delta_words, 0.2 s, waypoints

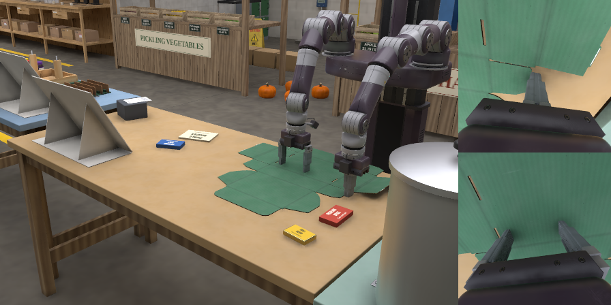R 226 647 1544, 0 100 0, 73 0 -69, 93. L 367 650 1327, 0 100 0, 73 0 -69, 0. Base. Camera 662, 0 36 93, 100 0 0

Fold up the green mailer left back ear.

R right 1 down 11 tipaway 0 open 1 L left 3 down 1 away 1 tipaway 0 open 1 B500500500
